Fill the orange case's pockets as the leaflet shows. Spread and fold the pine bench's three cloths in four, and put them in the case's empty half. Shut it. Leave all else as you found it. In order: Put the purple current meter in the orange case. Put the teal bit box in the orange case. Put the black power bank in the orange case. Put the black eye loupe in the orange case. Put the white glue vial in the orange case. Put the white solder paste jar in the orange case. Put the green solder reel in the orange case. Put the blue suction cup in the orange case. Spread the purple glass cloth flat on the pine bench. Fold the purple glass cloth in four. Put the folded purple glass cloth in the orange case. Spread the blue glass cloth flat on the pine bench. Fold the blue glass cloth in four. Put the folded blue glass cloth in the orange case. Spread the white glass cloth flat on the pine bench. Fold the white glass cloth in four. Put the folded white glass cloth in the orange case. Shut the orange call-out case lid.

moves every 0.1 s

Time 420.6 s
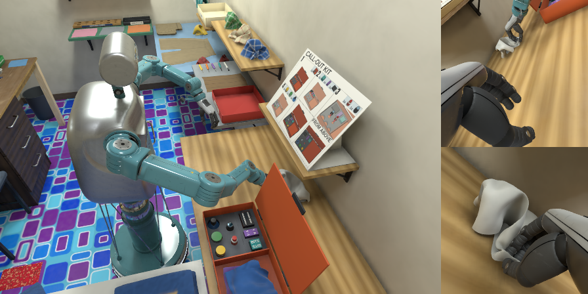C542 R561748455520598501598480505003t516542621i521557623m504562623e489674399 L484719545503599487421510560040t515480624i521426625m504426625e405665607

R501502500t500497501i500500501m500500501
R501502500t499496502i500501501
Rt499496502m500500501
R500503500t499495502i500502501
Rt500494502
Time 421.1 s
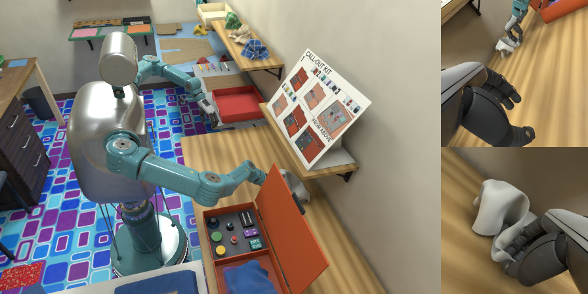C542 R561748455521598501598479505005t516540622i521559625m504562625e489674399 L483719545503599487421510560040t515480624i521426625m504426625e405665607

hold
Rt500493502i500501500
R499503499
Rt500499501i500498500m500499500
Rt500504499i500494498m500497499
Rt500508497i500491497m500496498
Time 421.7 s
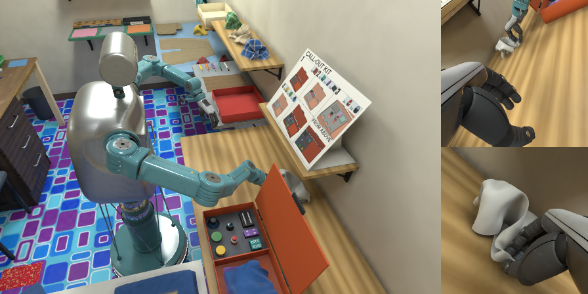C542 R561748455521598501598479505002t516542622i521557624m504560624e489674399 L483719545503599487421510560040t515480624i521426625m504426625e405665607

R500503500500500500500t501515494i499488495m500494497
Rt502515494m500495498
Rt502517492i499486494m501495498
Rt502518492i499485494m501495499
hold
Rt502519491i499484493m500495498
Ri500483493
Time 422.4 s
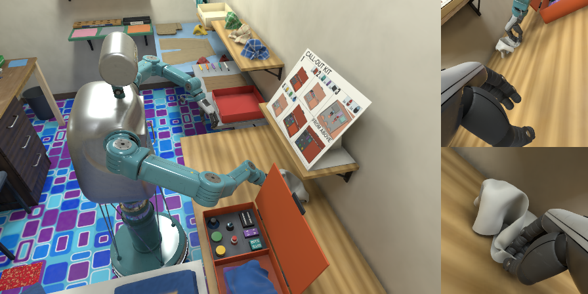C542 R561748455521598501598479505000t515543621i520558624m505556623e489674399 L483719545503599487421510560040t515480624i521426625m504426625e405665607

R500503499
Rm500495498
hold
Rt503518492
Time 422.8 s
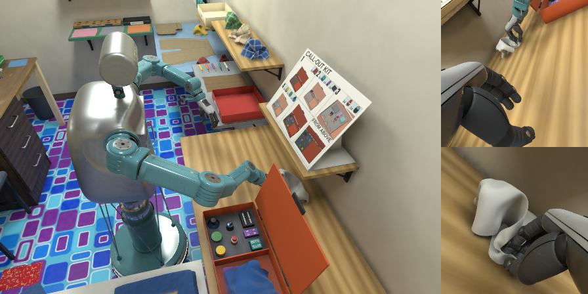C542 R561748455521598501598479505000t515545621i523555624m504556624e489674399 L483719545503599487421510560040t515480624i521426625m504426625e405665607

hold
Rm500494498
Rt503518492
R500502499i496484493
R500499499t503519491m501493497 L501499500498500500500
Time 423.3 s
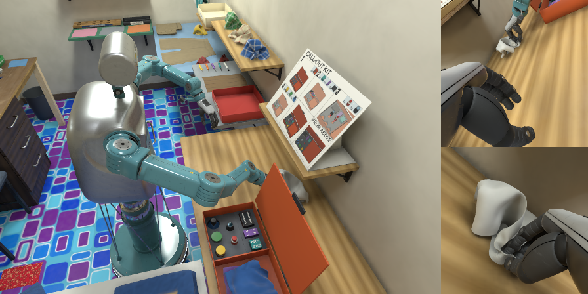C542 R561748455521598501598479505000t514545621i521556625m504556624e489674399 L483719545503599487421510560040t515480624i521426625m504426625e405665607

R499496500 L502498499496499501500
R494488504i499482493 L503495499494498503500
R488481509i500482493 L504493498491498505500
R482474514500498500500 L505492498489497505500
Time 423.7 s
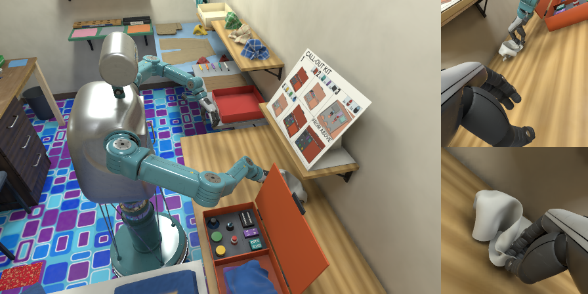C542 R558742457521598501598479505000t513545621i519556625m504556624e490672397 L485717544498597476419512557040t515480624i521426625m504426625e405665607

R478472516500496501500t506520491 L506493498489497505500
R476471517500494501500i500482492m500492496e502482493 L505493498489497506500
R475471516500493501500e502481494 L505492498489497506500
R475472516499492502500 L505492498488497506500
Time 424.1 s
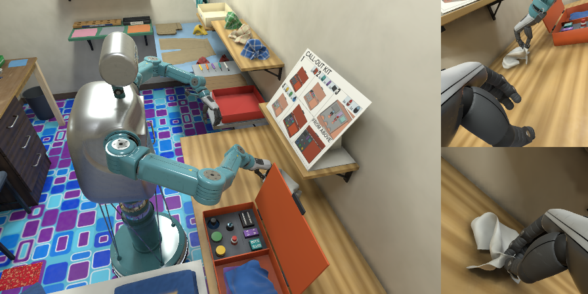C542 R547730465520598503597480514000t513545622i520556625m504556624e490666394 L487713543492592461415514551040t515480624i521426625m504426625e407666606

R475472516499492502500 L505493498488497505500
R476471516500492502500 L505493497489497505500
R476470516500491501500 L506493497489497505500
R477469514499492501500e501481498 L505493497489497506500
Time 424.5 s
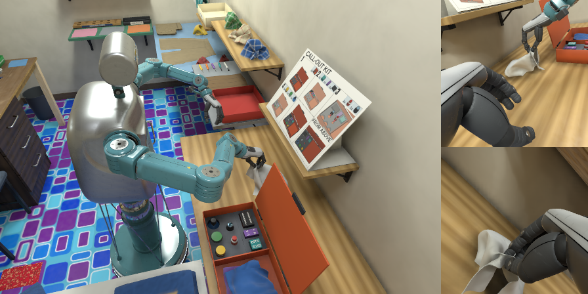C542 R537718471518598505595482526000t513545622i520556625m504556624e490660392 L489710541487583446412515545040t515480624i521426625m504426625e408667605

R477468513499492501500e501479499 L505494497488497506500
R479466511500493501500e500480499 L505494496488497506500
R481465509500495501500e499481497 L505495496489497506500
R482464507500495501500e499481499 L506494496489497505500
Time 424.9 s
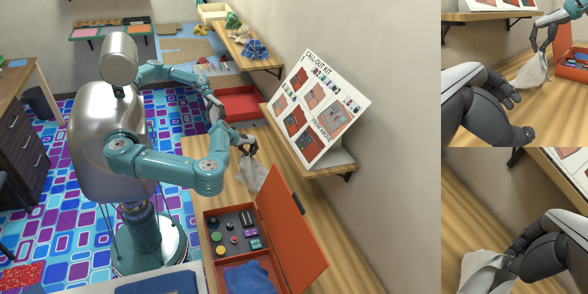C542 R529704475516598506592483534000t513545622i520556625m504556624e490651391 L491707539483572433409514539040t515480624i521426625m504426625e410670605

R482464507500495501500e498479497 L506494495489497505500
R483463506500495500500 L505495494489497506500
R484462506500495500500 L506494493489497506500
R483463506500495500500 L506495492488497505500
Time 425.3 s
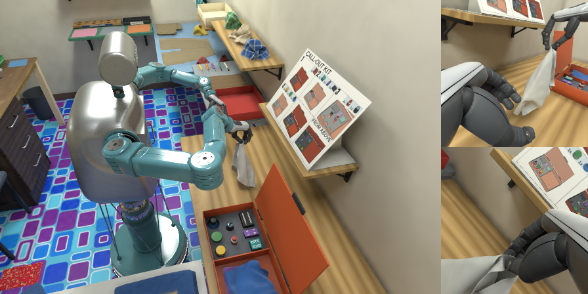C542 R521688478516598507590482541000t513545622i520556625m504556624e489643391 L493704536480558421406512533040t515480624i521426625m504426625e412672603

R484463506500495500500 L507496492488496505500
R483462506500495501500e496477501 L507496491489497506500
R484462506500495501500 L507496490489497506500
R485462505500495500500 L507496490489497505500
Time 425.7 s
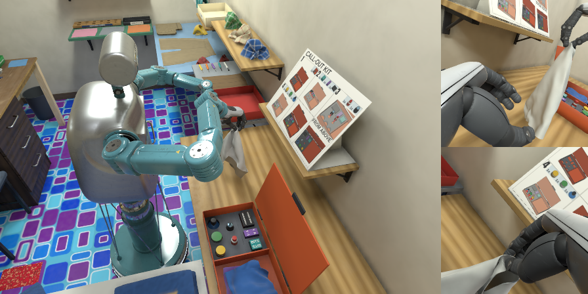C542 R515672481515599508587483547000t513545622i520556625m504556624e488634391 L496702532480543412404509526040t515480624i521426625m504426625e414676601

R485462505500495500500 L507496489488497505500e504515493
R485461504500495500500 L507496489488497506500e503518492
R487461503500495500500 L507497489489497506500e502519491
R488461503500494500500 L507497489489496506500e502519490
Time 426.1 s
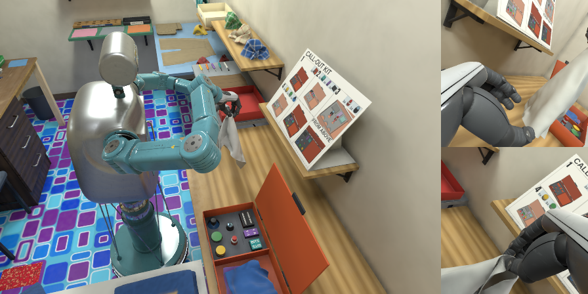C542 R509656482515598510583482553000t513545622i520556625m504556624e486627392 L499699527481526405402505521040t515480624i521426625m504426625e416683598

R488461503500494501500 L507497489489496505500e500519490
R490464502500495501500 L506497489489497505500e501519489
R492469501500495500500 L505498491491498504500e501517490
R495478501 L504498494494499503500e500513492
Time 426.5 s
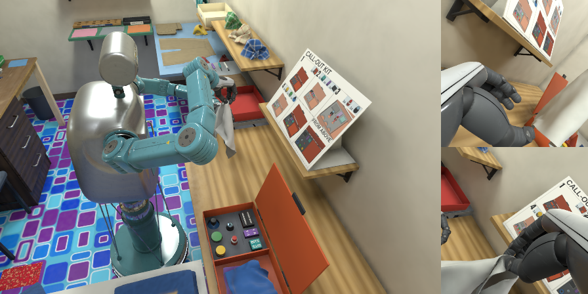C542 R505642483514598511578483560000t513545622i520556625m504556624e483620393 L501698523483512402401501517040t515480624i521426625m504426625e416690594

R496486500500498500500 L502499496496499502500e500509494
hold
R499498500
hold
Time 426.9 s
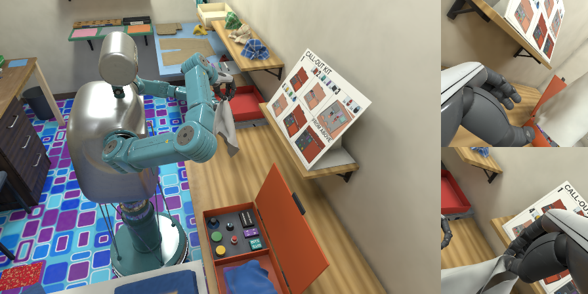C542 R504640483513599511578483560000t513545622i520556625m504556624e482619393 L502697522484509402401501516040t515480624i521426625m504426625e416693592

hold
L500500500
hold
hold
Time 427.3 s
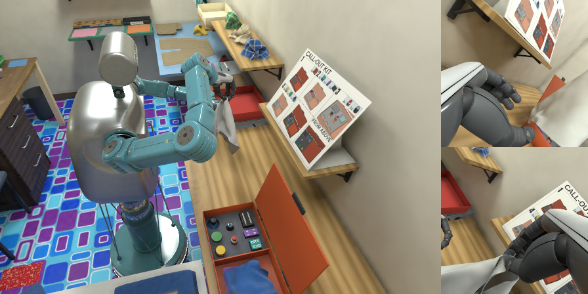C542 R504640483513599511578483560000t513545622i520556625m504556624e482619393 L502697522484509402401501516040t515480624i521426625m504426625e416693592

hold
hold
hold
hold
